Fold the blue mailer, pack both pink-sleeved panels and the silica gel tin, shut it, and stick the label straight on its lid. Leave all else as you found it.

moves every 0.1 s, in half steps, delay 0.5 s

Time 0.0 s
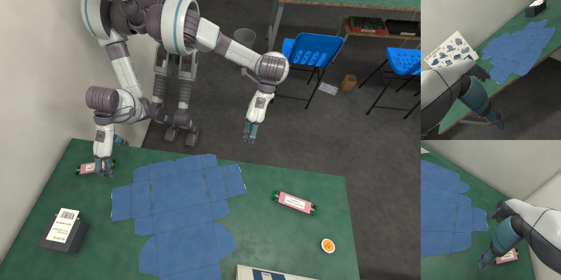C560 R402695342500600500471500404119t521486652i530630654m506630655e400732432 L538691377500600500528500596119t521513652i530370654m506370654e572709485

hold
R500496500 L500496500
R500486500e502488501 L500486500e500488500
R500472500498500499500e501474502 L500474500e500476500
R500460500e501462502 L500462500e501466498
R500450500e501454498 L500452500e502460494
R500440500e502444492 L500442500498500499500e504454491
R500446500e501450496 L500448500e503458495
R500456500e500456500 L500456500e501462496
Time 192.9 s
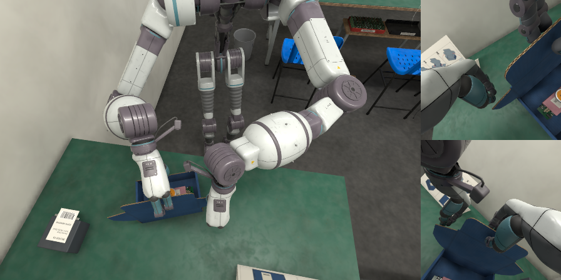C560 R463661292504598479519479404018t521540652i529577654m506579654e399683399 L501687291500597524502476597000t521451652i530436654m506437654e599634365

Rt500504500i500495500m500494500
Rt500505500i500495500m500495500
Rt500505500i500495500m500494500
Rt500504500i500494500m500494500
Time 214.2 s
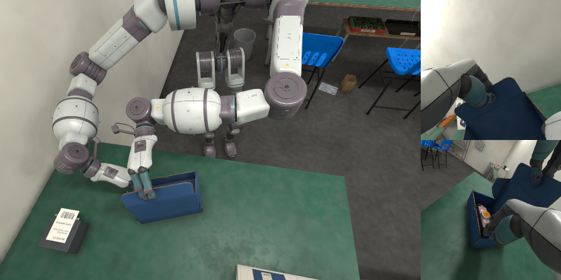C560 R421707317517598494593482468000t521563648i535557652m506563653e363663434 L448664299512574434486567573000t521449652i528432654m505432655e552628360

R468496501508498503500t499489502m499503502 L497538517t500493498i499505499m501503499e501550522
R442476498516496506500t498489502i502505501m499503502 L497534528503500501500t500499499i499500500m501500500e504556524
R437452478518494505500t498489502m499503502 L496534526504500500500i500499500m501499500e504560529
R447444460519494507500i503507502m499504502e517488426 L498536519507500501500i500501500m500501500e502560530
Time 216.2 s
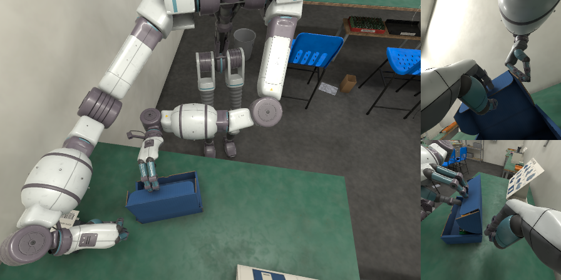C560 R421688278498592538598509482000t518554649i533563655m504565656e402648367 L446685312516559421489580558029t522466652i530415653m506419652e549672381

R508504518t502504498i497500499m501496498
Rt500495502i498507503m501499500
Rt499489504i499509505m501501501 Li500498500
hold
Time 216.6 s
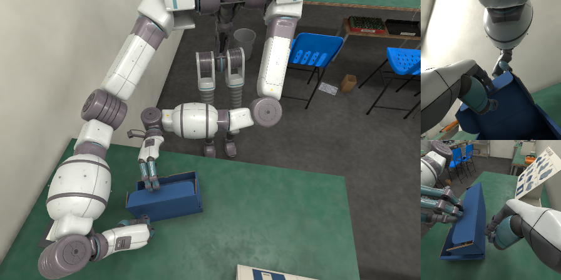C560 R440688282490587548598518489000t518554649i533560654m504564654e406646364 L446685312515560421489580559031t521467653i529414655m506417653e550674382

Rt500489503i502507503 Li500498501
Rt499490502 L501504497
R498504510497500499500t499489502i503507502 L500508509i500498501e497514512
R496504524495500498500t498490502m499501500 L496516526504500500500e494536531
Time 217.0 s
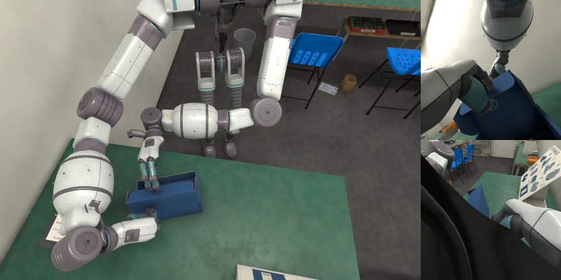C560 R443689286490587549598518489000t519561647i533557652m504564654e402647367 L446685312515560421489580559028t521467653i530420654m506417654e550674382

R492506535490502498500t498490502 L493526538i499498500e492556550
R490508540488502497500i503509503 L492534545i499498500e489560558
R492514541488500497500 L492542545e489548549
R494518540488500497500t501504499i501501501m501498499 L492548541i500497500e489550553
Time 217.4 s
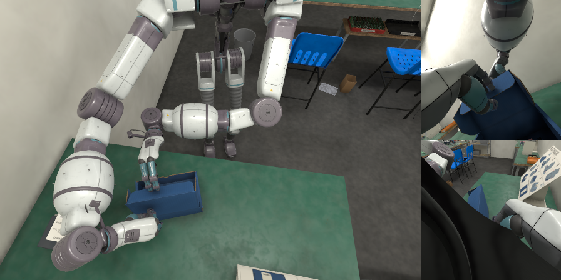C560 R443690286490587549598517489000t518558647i532558653m505564655e402647367 L446685312515560421489580559029t521467653i530419655m506417654e550674382

R494522540485500496500t503516495i499493497m501494497 L495552533e491548552
R492522541480500494500t505526490i498486493m502490495 L496552530
R491520539477500493500t505522492 L496550524
R490522535478500495500t503511496i497496498m501494497 L496552520i500496501
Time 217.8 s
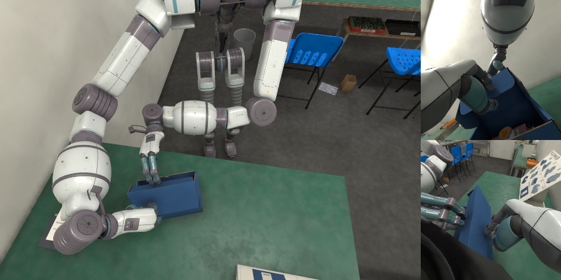C560 R442691293491591542598515487000t516550649i534561654m504565655e394650374 L444690321515561422489579560029t521467653i529418654m506417654e548684391

R492524530480500494500t501502499i499504502m501496498 L498550516e494530545
R493526527481500493500t500495502i499507504m501498500 L499546512m500499500e493530547
R496520520487500495500t500490503i500510504m501500500 L501534506i501498501
R500512509t500491503 L501516497m500496501
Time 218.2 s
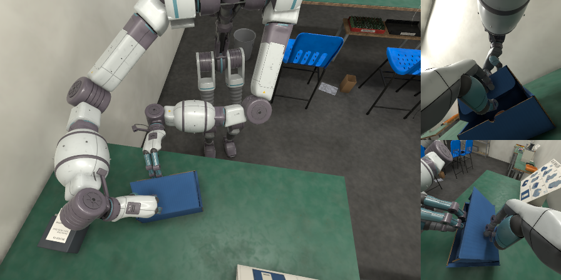C560 R441695301494596527598510486000t518560647i534554650m504564654e380653389 L443702330515561422489579560030t521467653i530417654m506417654e546694402

Ri502508503 Lm500495502
Rt500492502 Li500499501m500494502
Ri503509503m500501500
Lm500493502
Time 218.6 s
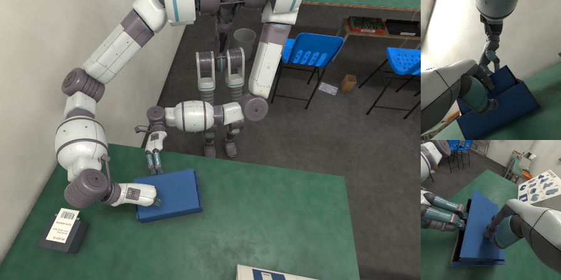C560 R439699306497599514599505485000t517557648i532556653m504565655e373654400 L442710334515561422489579560029t521467653i530416655m506420653e545699410

Rt500493502i503509503 Li500499500
R502510504496502500500m500499500 L499492503503502501500m500493502
R501514506493502499500t501504499i502504501m500497499 L497476517504504500500m500493502
R500522509488500497500t503516495i501496498m501493497 L497466528504504500500i500499500m499493502
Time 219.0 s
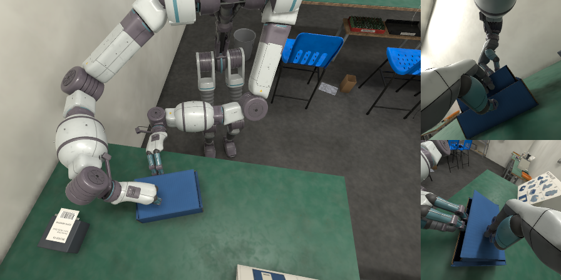C560 R439699306497599514599505485000t517556647i532557653m504565655e373654400 L443711333515561422489579560029t521467653i530416655m506420654e545699410

R498526510483500497500t505526490i499488494m501490495 L501466532504504500500m500498500
R496524511479502497500 L522468534504506500500t500502500i500498499m500500499e534506498
R496522511479502496500t502511496i497497499m501494497 L550470532504506500500m500502498e563508493
R500524509483500497500t500501499i498503501m502496498 L576476527506506499500i500499500e584510497
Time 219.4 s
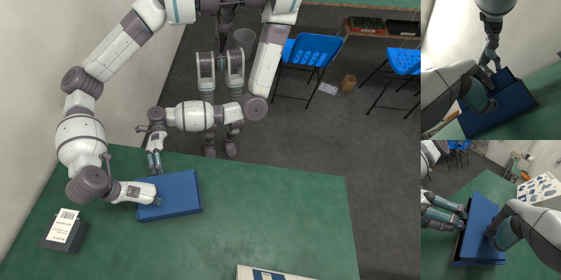C560 R439699306497599512599505484000t516549649i533558654m504565655e372654401 L442710335514562423489579561030t521467653i530417655m506417655e545699411

R500522504490500498500t499494502i499507503m502499499 L586480520507508501500e595508501
R501520502495500498500t499489503i499509503m501501500 L592482518507508501500e598506504
R500522500t499489503i501507502 L592484518506506499500e597502506
R500518500t498490503i501506502 L590486519506506499500e596498509
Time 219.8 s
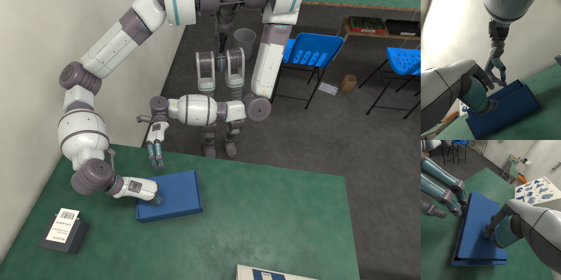C560 R439704307500600500599500483000t519561646i534554651m503564654e368654408 L445702342511564424491577564033t521468653i530415655m506413655e549700411

Rt498490503i502507502m500501501 L589486517506506499500e597494511
L567490511504504500500e572494509
Ri503507503 L529494502
Ri503508503m500502502
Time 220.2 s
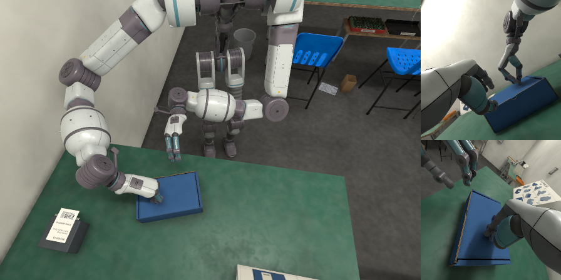C560 R439707308501600493599498483000t518559647i533558653m505564654e366654413 L463698347506568427495573568034t521469653i530415655m505414654e569702411

Rm499503502
hold
hold
Rt498490502
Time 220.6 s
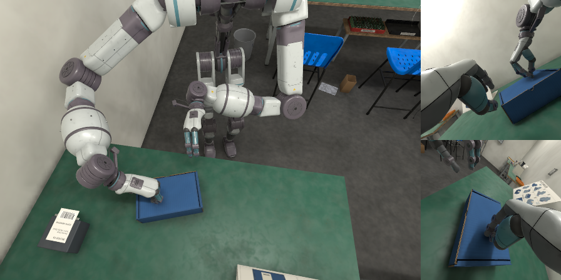C560 R439708308501600493599497483000t518558647i533558653m505563654e366655413 L479695351502571429497571571034t521469653i530415655m505414654e589701413

L501500497
Rm499504502
hold
L498500496
